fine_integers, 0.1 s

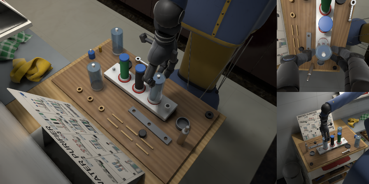R 637 19 187, -1 0 -100, -100 7 1, 45, tips 0 -34 176, 15 34 178, -15 34 178. Camera 1069 230 760, -48 -32 -82, -60 80 4
63664,1933,18655,21351,-23007,-140,4534,0,-3372,17629,1517,3402,17766,-1517,3421,17779

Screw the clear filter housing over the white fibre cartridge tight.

63557,1659,18628,15999,-26911,-234,3078,0,-980,16841,1517,1540,17287,-1517,1532,17292
